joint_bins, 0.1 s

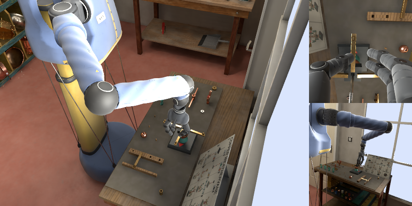R joints 90 51 -113 110 -70 -5 -25, 654 -319 174, -6 1 -100, -99 12 6, 27, tips 0 -26 176, 15 25 178, -15 24 178. Torso joints 908. Base. Camera 888 -1278 1413, -24 65 -72, 95 32 -3

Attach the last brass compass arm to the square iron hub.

128 134 125 136 130 123 128 46 128 128 128 128 128 128 128 128 128 127 128 128 128
